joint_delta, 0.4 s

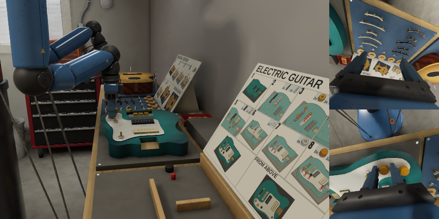R joints -42 -10 114 0 -104 50, 294 -24 948, 0 0 -100, 14 99 0, 35. L joints 21 -21 140 8 -98 -18, 352 286 1056, 37 0 -93, 0 100 0, 94. Torso joints 830. Base. Camera 151 -1037 1260, 32 90 -28, 94 -33 1

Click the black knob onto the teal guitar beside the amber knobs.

R500503517500480500500 B500500500
